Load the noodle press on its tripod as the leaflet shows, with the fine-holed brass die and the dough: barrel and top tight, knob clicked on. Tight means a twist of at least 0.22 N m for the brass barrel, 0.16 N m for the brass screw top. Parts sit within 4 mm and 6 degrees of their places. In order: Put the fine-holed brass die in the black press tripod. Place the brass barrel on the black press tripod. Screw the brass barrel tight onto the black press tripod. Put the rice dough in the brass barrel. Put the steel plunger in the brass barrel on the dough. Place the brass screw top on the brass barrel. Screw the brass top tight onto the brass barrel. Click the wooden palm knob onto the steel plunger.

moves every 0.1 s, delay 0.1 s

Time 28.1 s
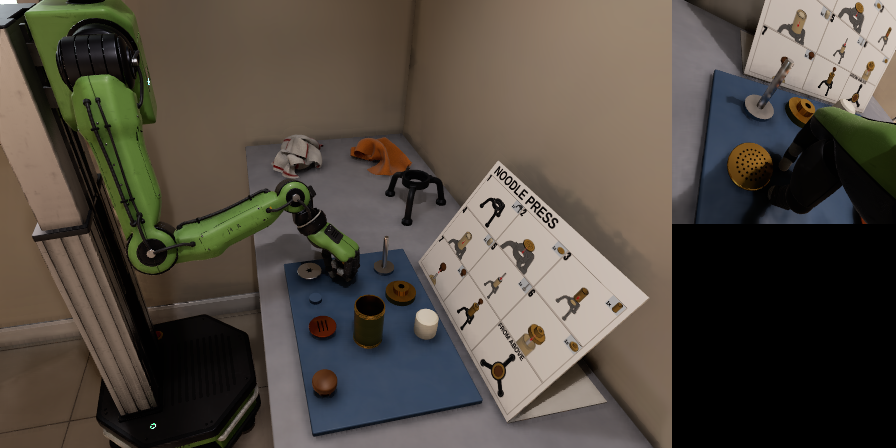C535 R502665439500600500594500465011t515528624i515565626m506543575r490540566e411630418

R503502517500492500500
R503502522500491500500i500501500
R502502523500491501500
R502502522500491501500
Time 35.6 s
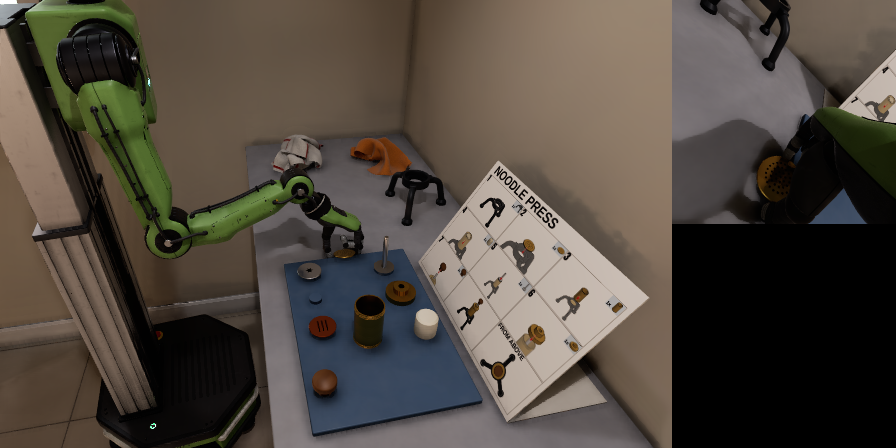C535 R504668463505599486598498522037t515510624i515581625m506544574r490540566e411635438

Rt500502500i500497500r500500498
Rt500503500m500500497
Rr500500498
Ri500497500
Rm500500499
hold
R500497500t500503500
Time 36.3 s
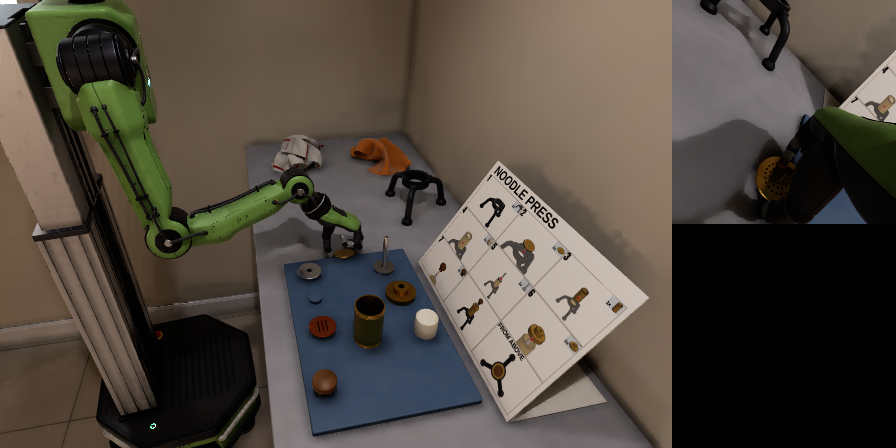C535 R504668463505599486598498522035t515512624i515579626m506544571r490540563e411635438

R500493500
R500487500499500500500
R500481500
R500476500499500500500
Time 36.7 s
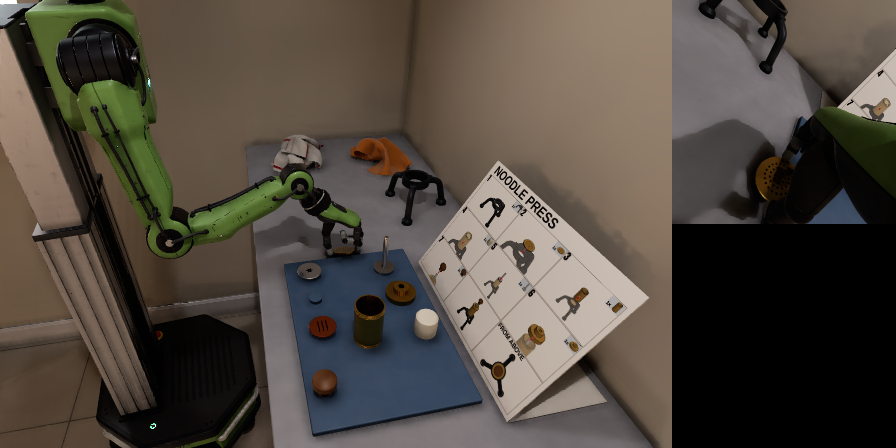C535 R504664463505599485598498522035t515512624i515579626m506544571r490540563e412635438

R500475501499500500500
R500481501
R500490500
hold
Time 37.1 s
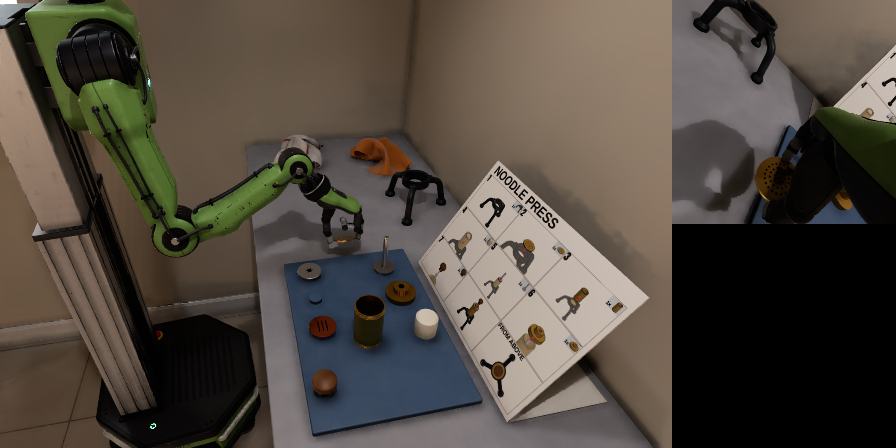C535 R504655463505599484598498522035t515512624i515579626m506544571r490540563e415634438

R500500500
hold
R502498501
R505494502
R511492505501501500500
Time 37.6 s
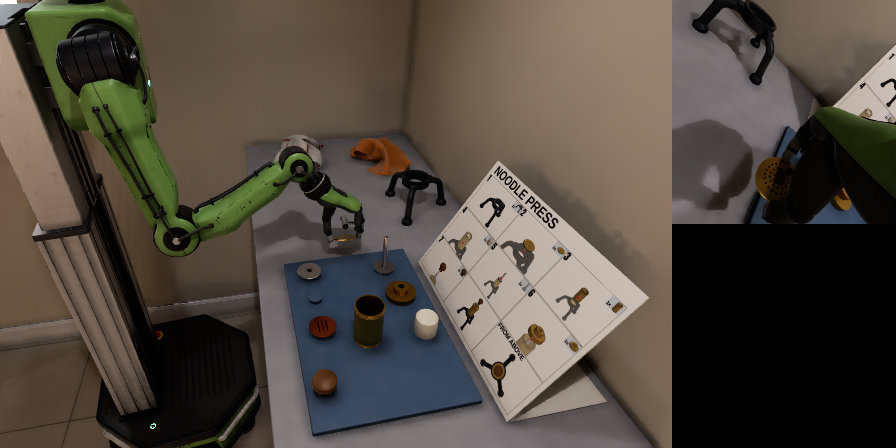C535 R504655463505599484598498522035t515512624i515579626m506544571r490540563e415634438

R517492508502502500500
R523492511503502500500
R528493514504502500500
R531493517504502500500
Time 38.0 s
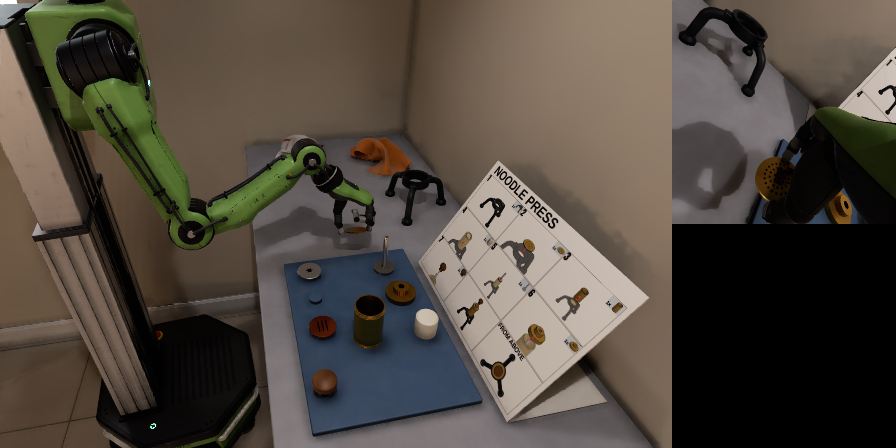C535 R512651467504599487598498519035t515512624i515579626m506544571r490540563e422633442

R532493519505501501500
R531494520504501501500
R530494521504501501500
R528493521504501500500
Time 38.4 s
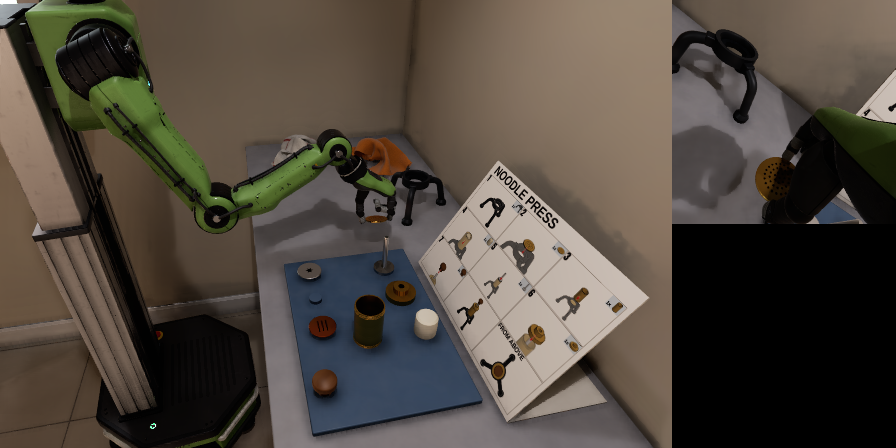C535 R525649475502600493598499517034t515512624i515579626m506544571r490540563e434628450

R527492522504500500500
R527491524504500500500
R526490525504499500500
R524490527504499500500
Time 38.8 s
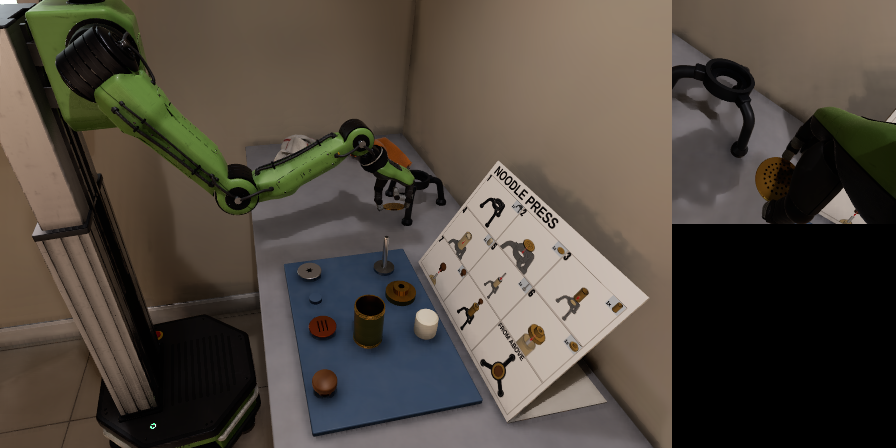C535 R536646485501600499599499517034t515512624i515579626m506544571r490540563e444621458

R523490527504499501500
R521489528504499501500
R520487528504498500500
R518487529503498500500
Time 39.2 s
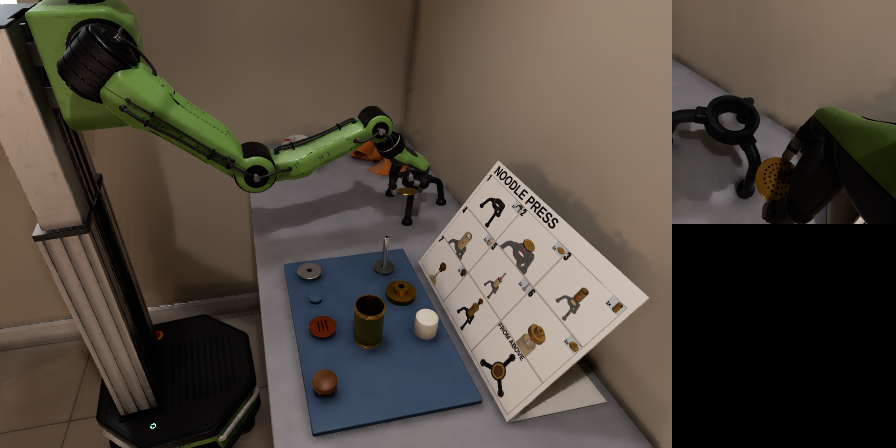C535 R545642497499600505598500519034t515512624i515579626m506544571r490540563e453611466

R516487530503498501500
R515486531503498501500
R513486532503497500500
R510487531503497500500
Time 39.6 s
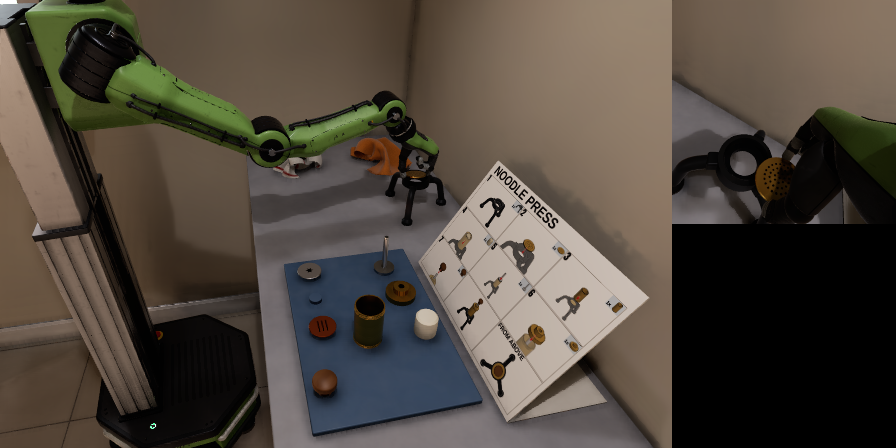C535 R552636510498600509598500522034t515512624i515579626m506544571r490540563e461600473

R507490528502497500500
R505493520
R502497510
hold
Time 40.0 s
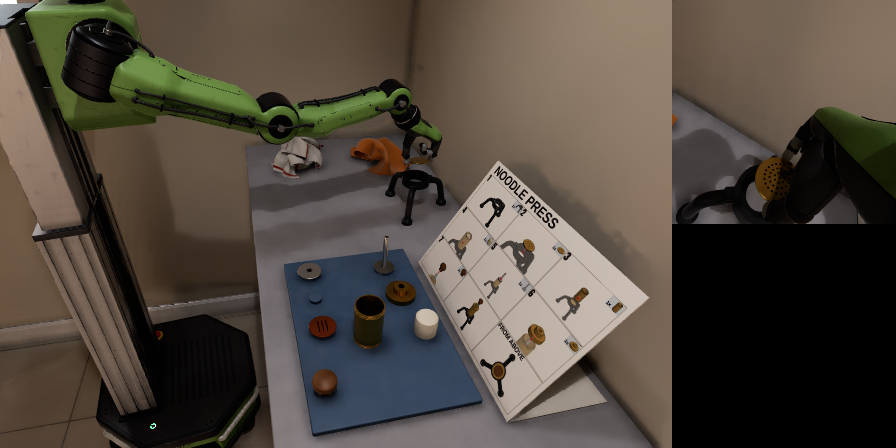C535 R554633520497599511597500526034t515512624i515579626m506544571r490540563e465588479

hold
R499503499501501500500
R499508499502502499500
R500514499
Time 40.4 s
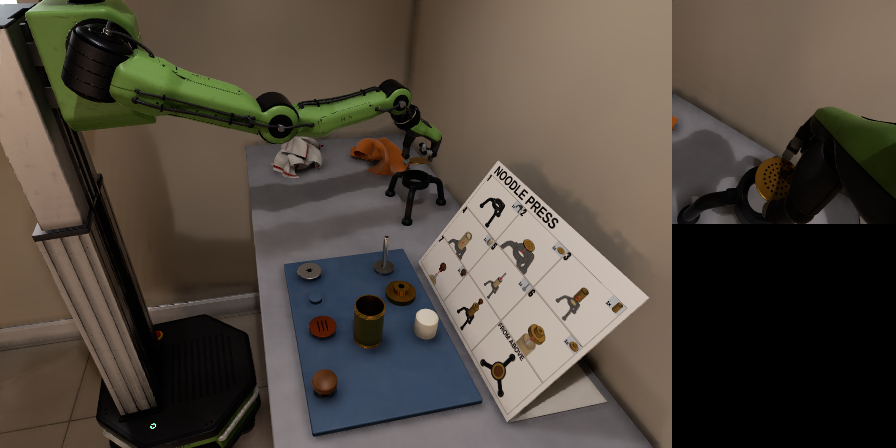C535 R554633520497599512597500525034t515512624i515579626m506544571r490540563e465588479

R501517499501501500500
R501515500
R500512500
R500509500
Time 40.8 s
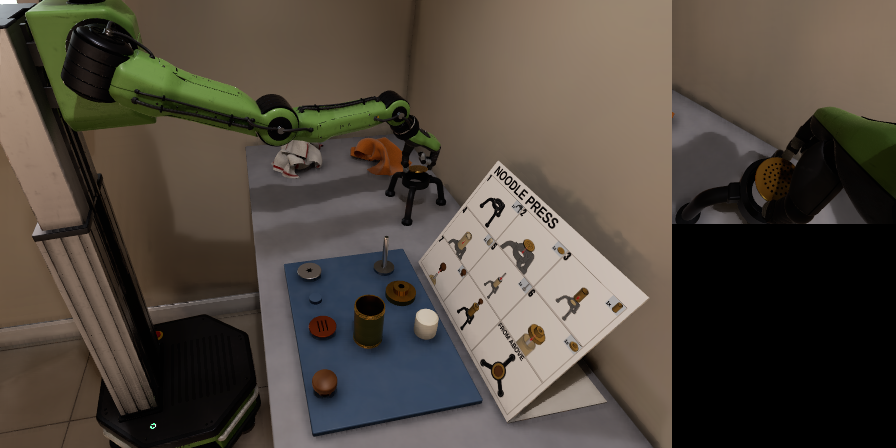C535 R555640520498599513597499523034t515512624i515579626m506544571r490540563e464589479

R500508500500500500500
R500504500
hold
hold
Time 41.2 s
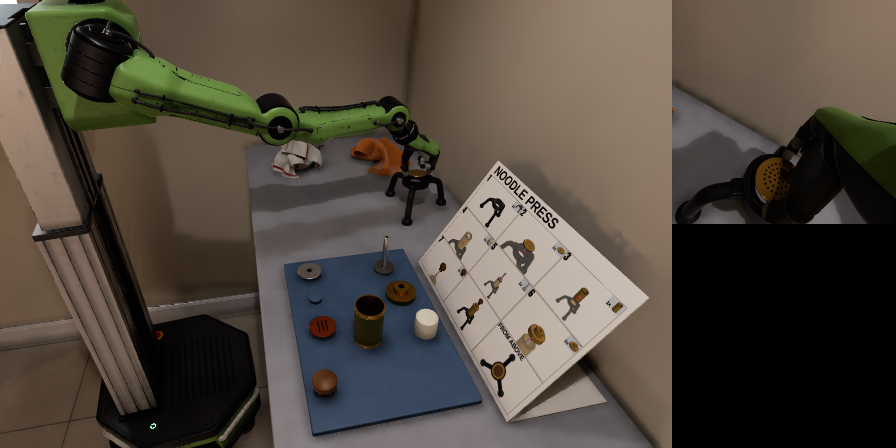C535 R555642520498599514597499523034t515512624i515579626m506544571r490540563e465589479

Rt500502500i500498500
Rt500501500i500499500
R500500500t500499500i500501500
Rt500498500i500502500
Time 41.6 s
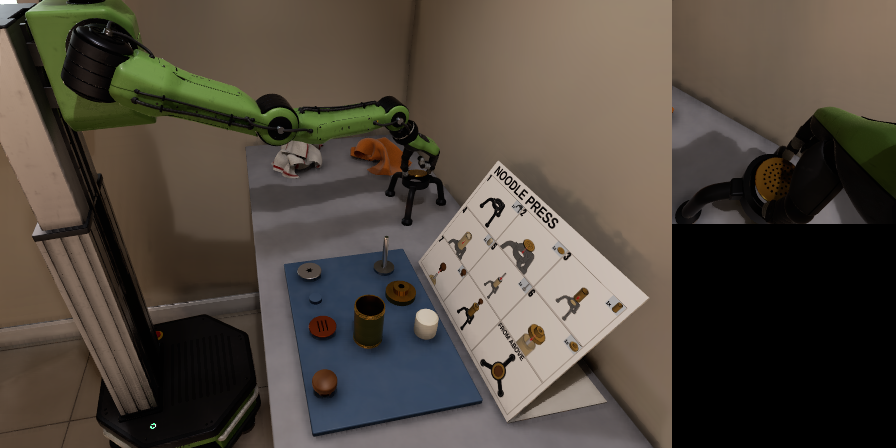C535 R555642520498599514597499523035t515512624i515579626m506544571r490540563e465589479

Rt500496500i500504500
Rt500495500i500507500m500500501r500500501
Rm500500503r500500502
Rr500500502
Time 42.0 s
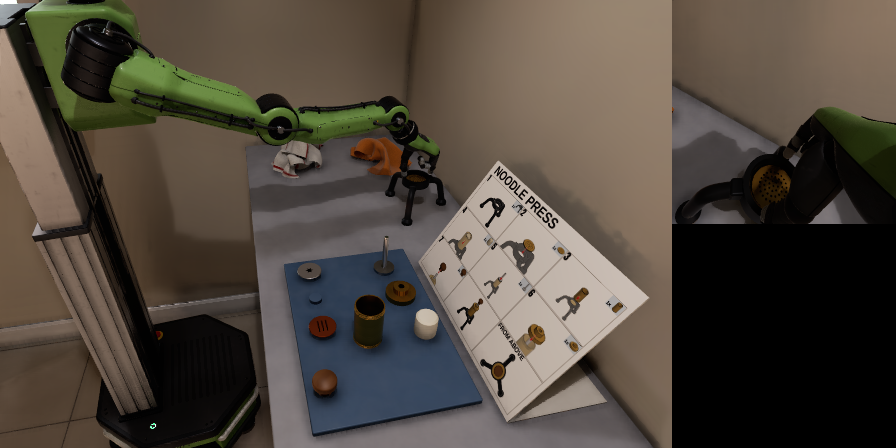C535 R555642520498599514597499523042t515507624i515585626m506544571r490540564e465589479

R500498500m500500502r500500502
R499490500499499501500m500500501
R498481500498498501500
R498475501495493500500
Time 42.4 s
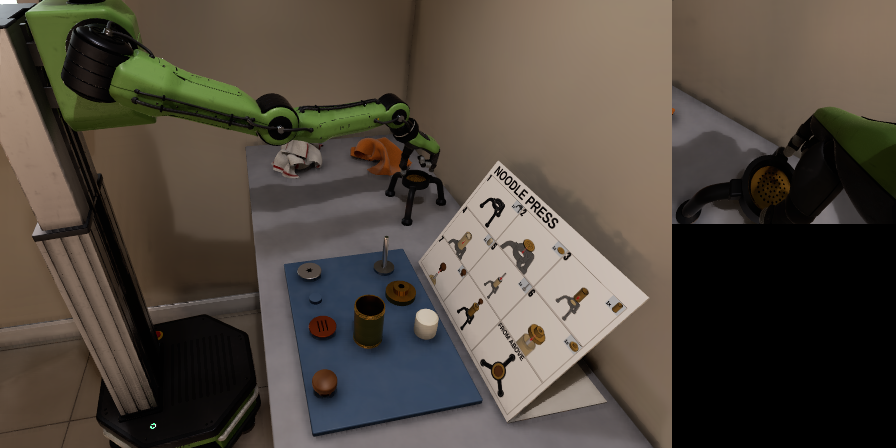C535 R554640520497599513597500524044t515506624i515587626m506543574r490540566e465589479

R498474501492489499500
R501474502492488498500
R502477502493489497500
R501487501496493498500
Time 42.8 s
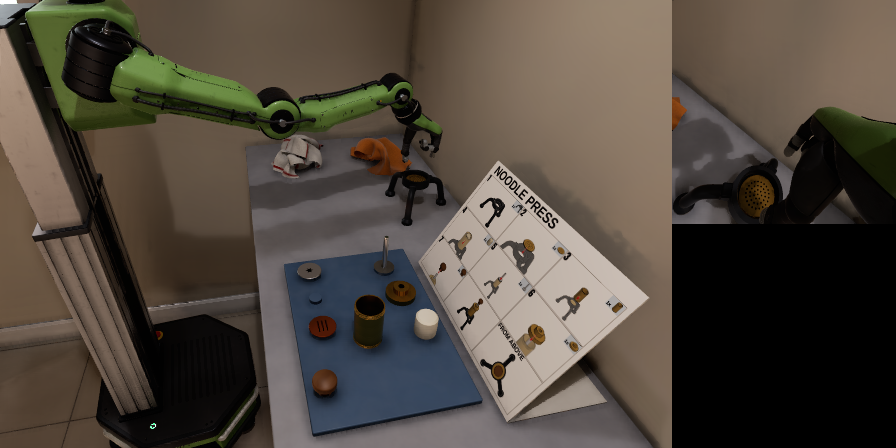C535 R554629520498600502593500538044t515506624i515587626m506543574r490540566e466586480

hold
hold
R500500501500500500500
hold
R500500500
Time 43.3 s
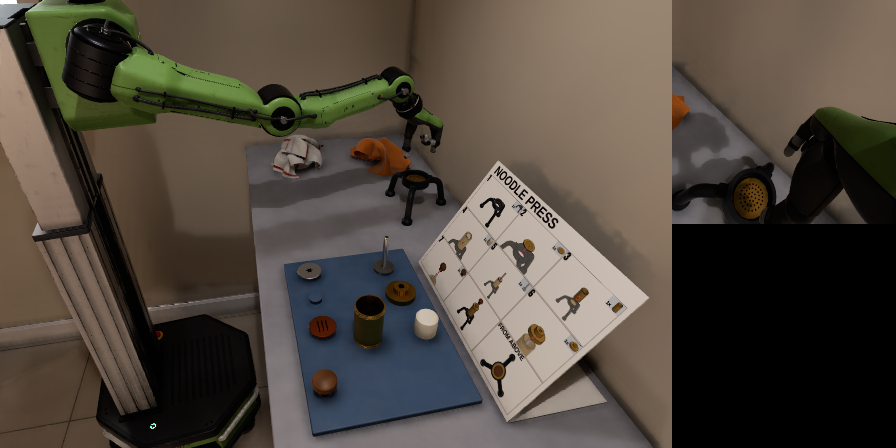C535 R555627520500600500591500542044t515506624i515587626m506543574r490540566e466584480

Rt500498500i501503500m500500504r500500501
Rt500493500i502509500m499501520r500498513
Rt500486500i504513500m498522542r499507537
Rt500485499i505512499m498555544r497544552
Rt500490498i504509498m499553527r498561540
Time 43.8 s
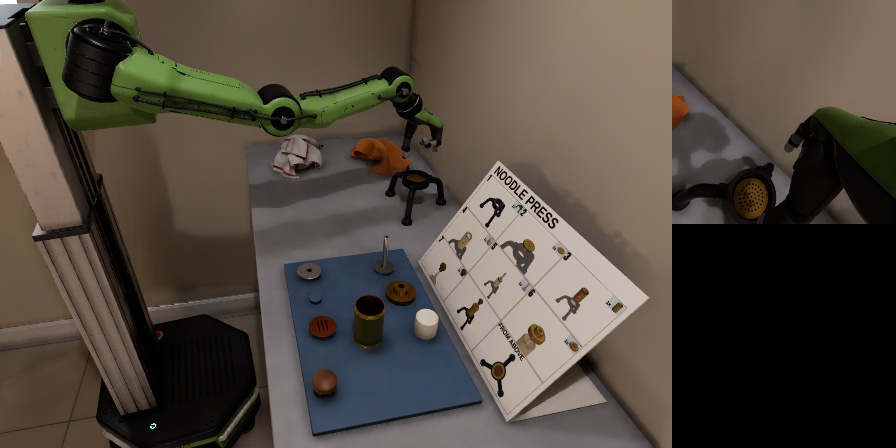C535 R555627520500600500591500541059t515498625i517597626m505546598r490538584e466584480

Rm500538507r499550515
Rm500517499r500526500
Rm500508500r500512498
Rm500503500r500507499
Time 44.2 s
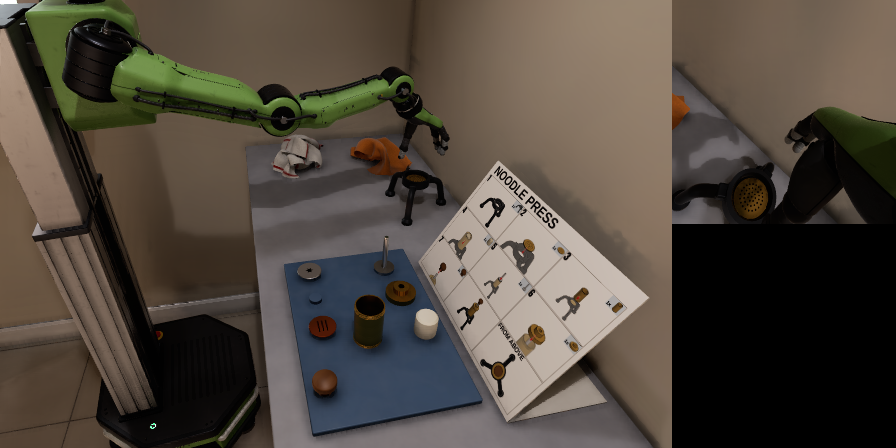C535 R555627520500600500591500541096t515488623i521606624m504603625r488600623e466584480

hold
hold
R501494492500503501500t500506501i500496501m500497500r500498500
R501489482501507503500t500510502i500490502m500489500r500489500
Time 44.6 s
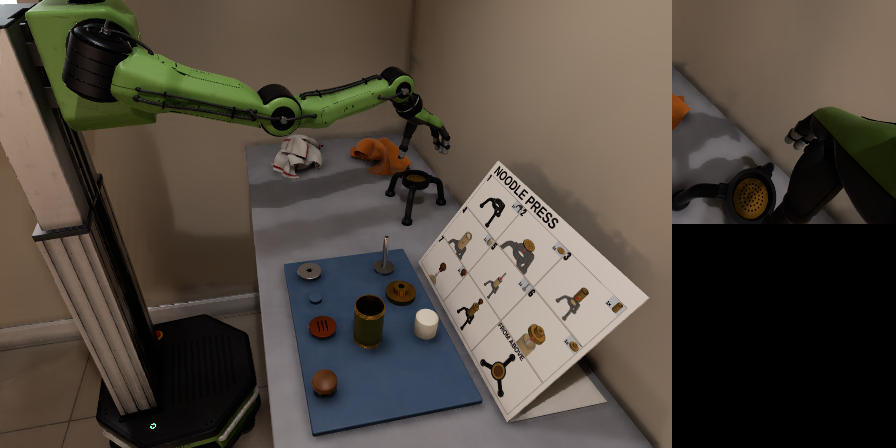C535 R555627520500600500591500541096t515488623i521606624m504606625r487607622e466584480

R502490469501511505500t500509501i500491501m500488500r500489500
R500495459501514506500t500506500i500494500m500495500r500491500
R500498453502517506500t500504500i500496500m500496500
R498502453502518506500t500506501i500497501
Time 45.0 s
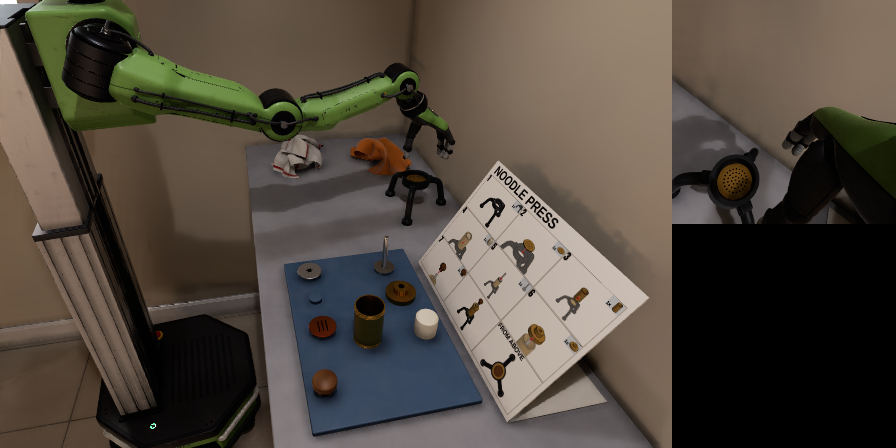C535 R555624509494600502596505528082t515499624i521595625m504595625r488595622e467586475

R496504452501518506500t501518501i500490501m500492500
R495504453500517506500t500504500i500498500m500499500
R494505453500517506500t500510500i500494500m500498500
R492505453500518505500t500490499i500504499m500502500
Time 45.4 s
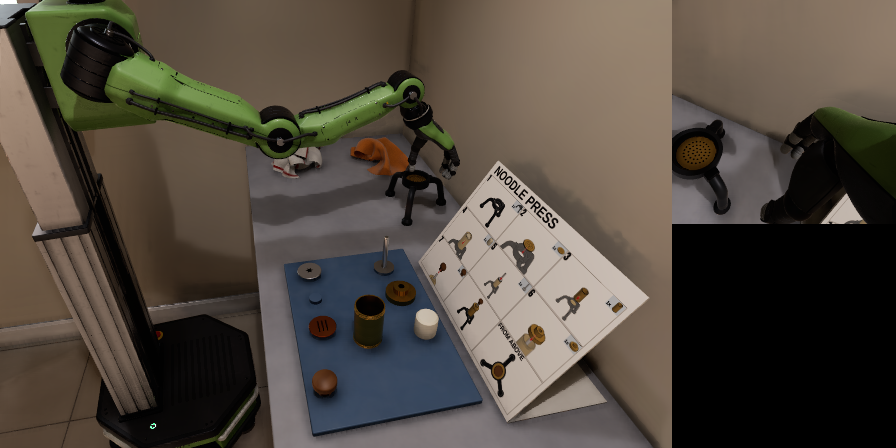C535 R554625489487599507599513503063t515511625i521588626m504590625r488594622e467591465

R490506453500518504500
R489505453500518504500
R488505454499518504500i500502500m500501500
R487504455499518503500
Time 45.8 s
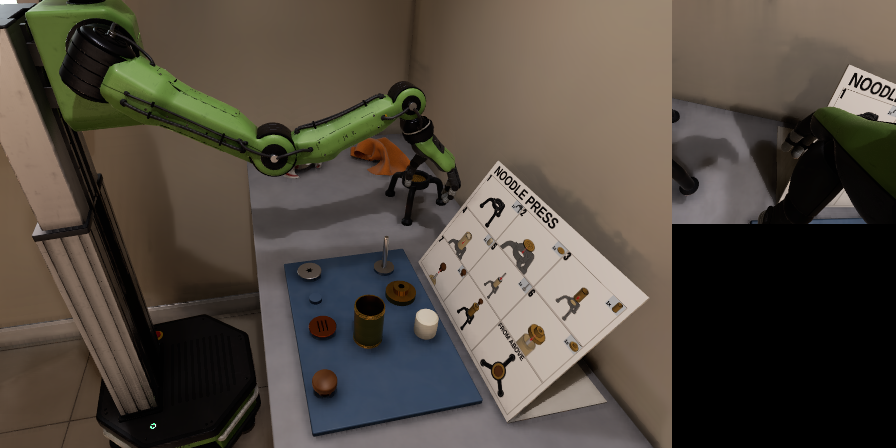C535 R550627470483598511595519477075t515502624i521591625m504592625r488594622e466596455

R486504456499518502500
R485503456498518502500
R483503456498518502500
R482503457498518502500
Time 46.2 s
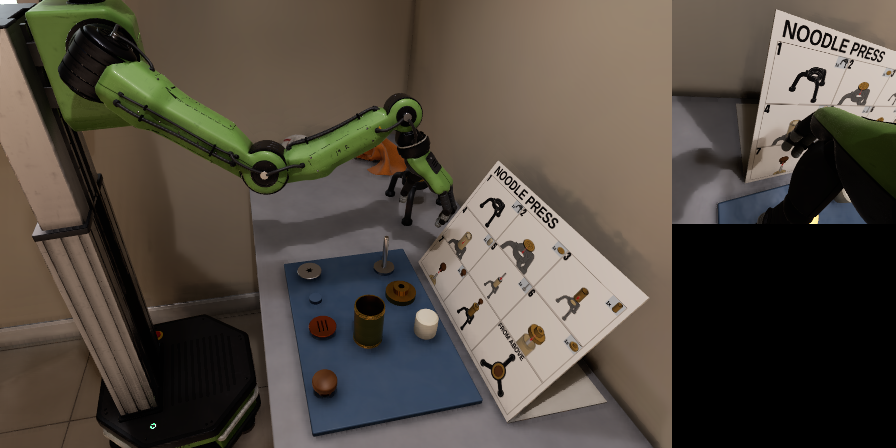C535 R545629452483597514585522453076t515501624i521593625m504592625r488594622e463601444

R481502459497518501500
R480501459497518501500
R479501460496518500500
R478500461496518500500
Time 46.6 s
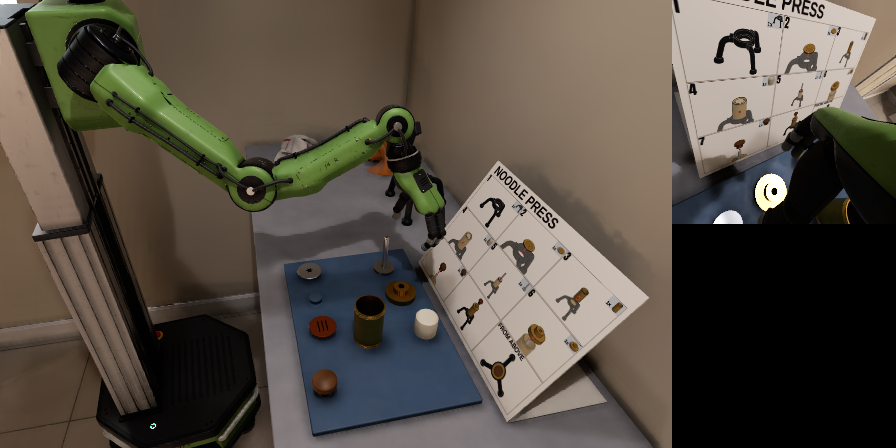C535 R538629434485598515570521432076t515501624i521593625m504592625r488594622e459604434

R477500462495518500500
R477499462495517499500
R477499463494517498500
R476499464494517498500
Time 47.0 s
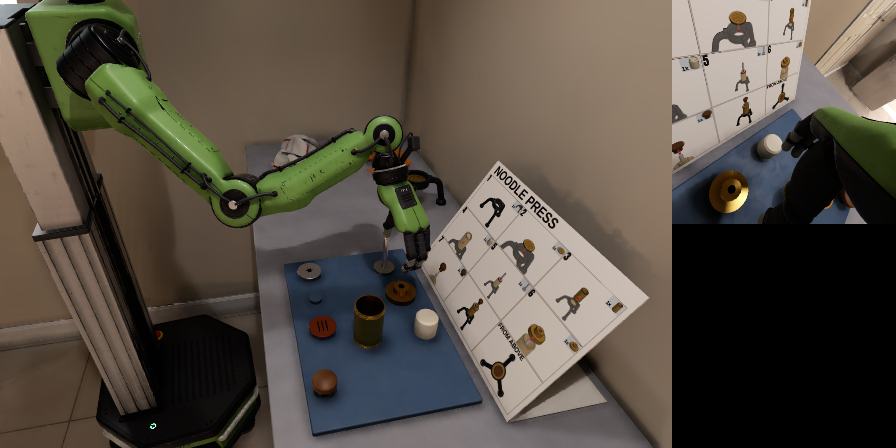C535 R530630418490599512550515415076t515501624i521593625m504592625r488594622e454606423

R476500466494517497500
R476501468493516497500
R479503472494513497500
R483504478495510498500
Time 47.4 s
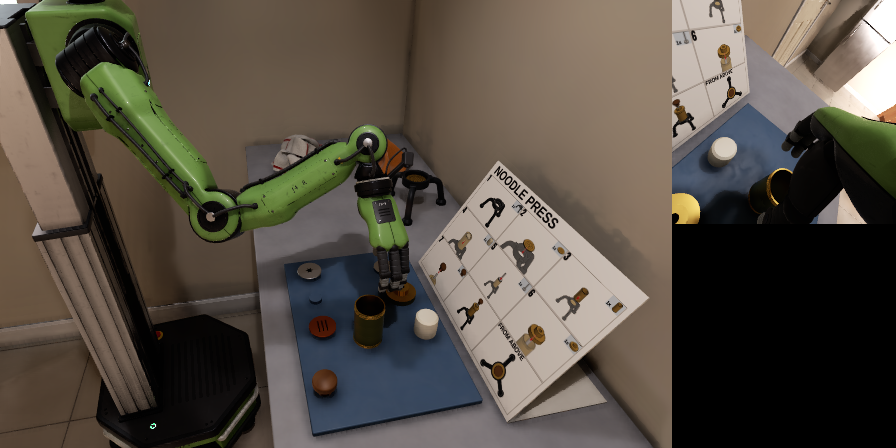C535 R521630403497600505528505404076t515501624i521593625m504592625r488594622e446607412

R490503488497506499500
R496501496
hold
hold
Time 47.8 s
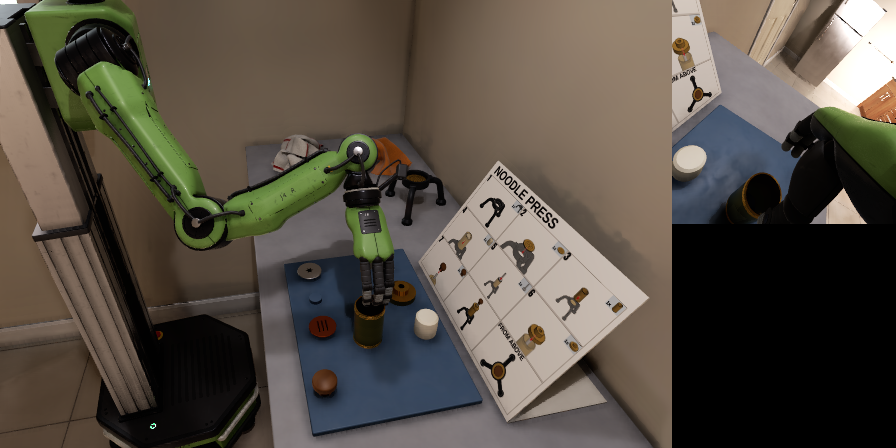C535 R516631397500600500519500402076t515501624i521593625m504592625r488594622e443607407

R500511499500499500500
R500522499500498500500
R499530500500496500500
R500531501500495500500
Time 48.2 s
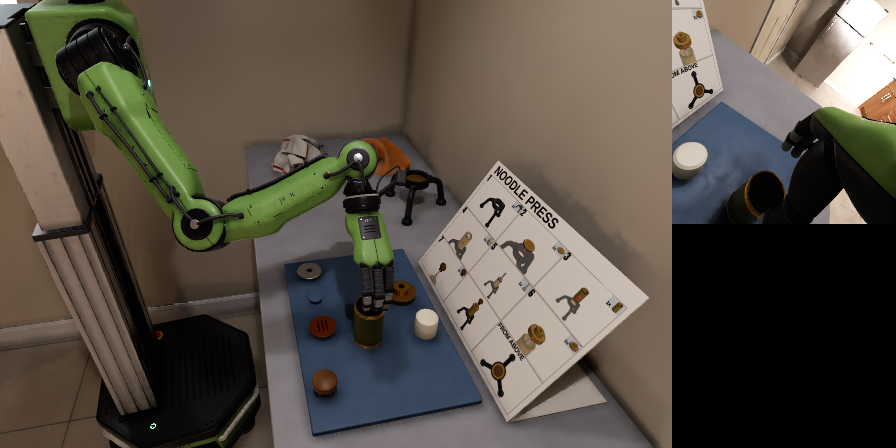C535 R516635397500600500520500402076t515501624i521593625m504592625r488594622e441609408

R499528501500495500500
R500521501500495500500
R500515500500496499500
R500511500500497499500
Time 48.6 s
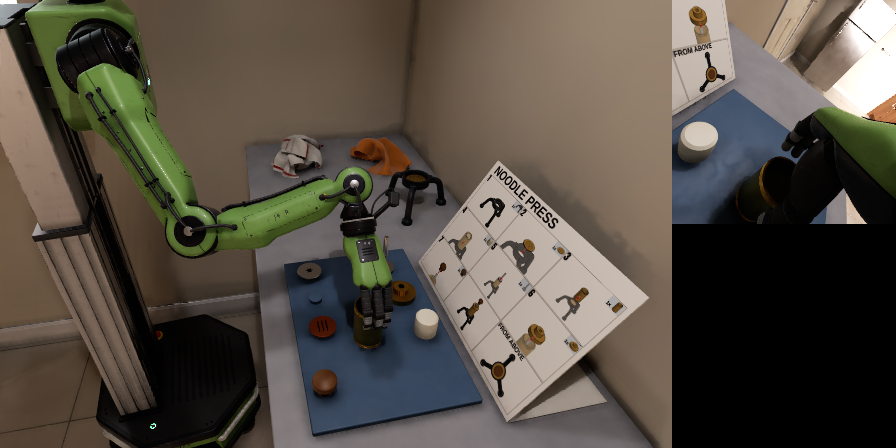C535 R516646397500600500527500404076t515501624i521593625m504592625r488594622e437612408

R500506500
hold
hold
hold
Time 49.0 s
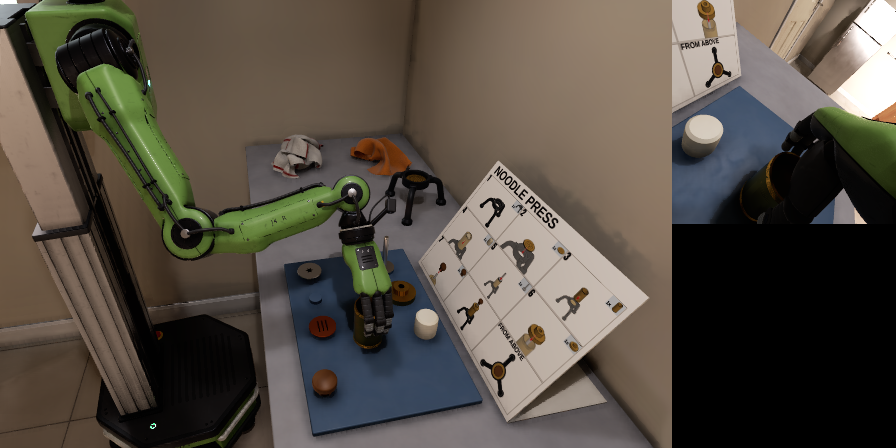C535 R516649397500600500530500404076t515501624i521593625m504592625r488594622e436613408

Rt500505500i500495500m500495500r500496500
hold
Rt500505500i500496500m500495500r500496500
Rt500505500i500495500m500495500r500496500
Rt500505500m500495500r500496500
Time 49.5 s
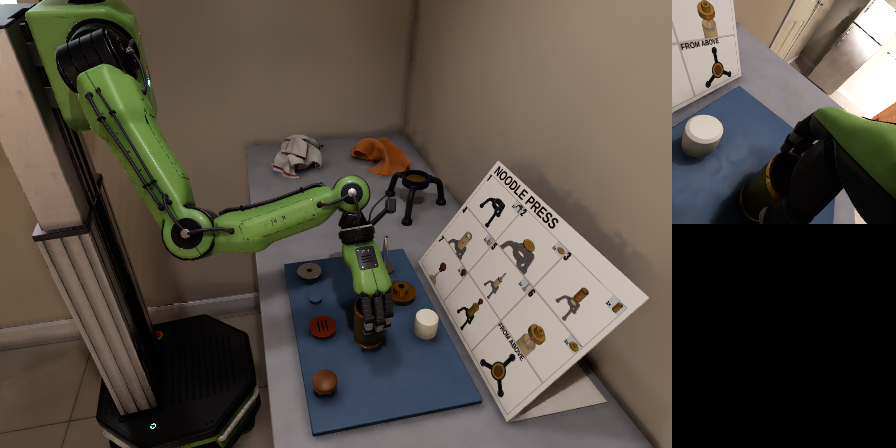C535 R516649397500600500529500404066t515506624i521587625m504587625r488589622e436613408

Rt500505500i500495500m500495500r500496500
Rt500504500i500495500m500495500r500496500
Rt499504500i500495500m500495500r500495500
Rt499499500i500495500m500495500r500495500
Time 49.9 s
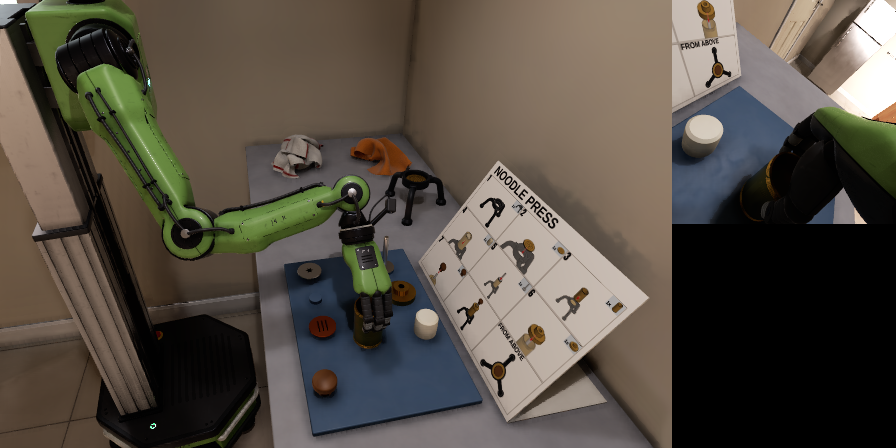C535 R516649397500600500529500404054t515511624i521581625m504580625r488584622e436613408

Ri500495500m500499500r500495500
Rt500499500i500495500r500495500
Rt500504500i500498500m500498500r500493500
Rt501513499i500494499m500496499
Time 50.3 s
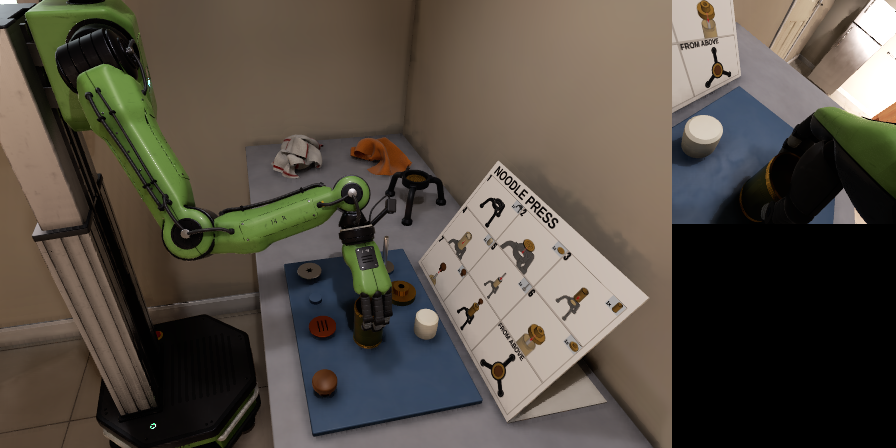C535 R516649397500600500529500404053t515510624i521577626m504579626r488577622e436613408

Rt501520497i500490498m500494498
R499497501t501521497i500489498m500493498
R500492501500502500500t501521497i499487498m500491499r500498500
R500485500500504500500
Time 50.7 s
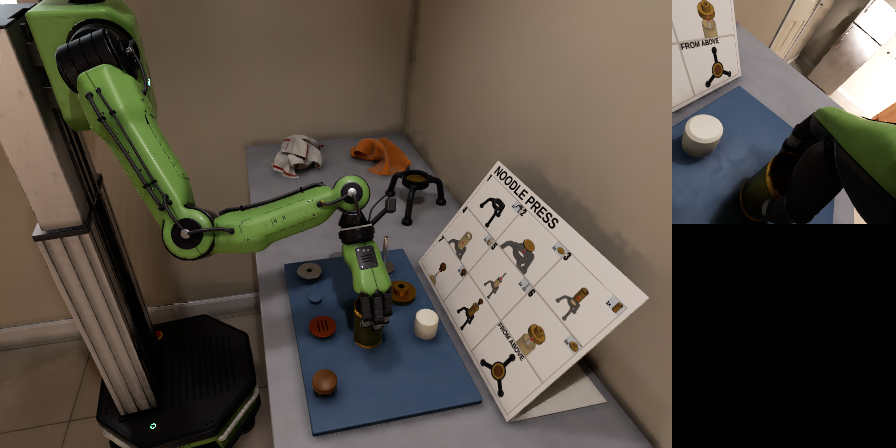C535 R516649397500600500529500404049t515513624i521576625m504578625r488573622e436613408

R500477500500505500500m500491498
R501469501500505500500r500496499
R504463501500504498500
R507458501500502497500
